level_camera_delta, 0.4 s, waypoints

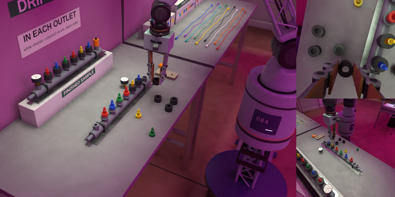R 74 812 1290, 0 100 1, -93 0 36, 35. Base. Camera 919, 2 59 81, 100 -4 0

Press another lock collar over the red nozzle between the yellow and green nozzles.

R375439417499500500492 B500500500
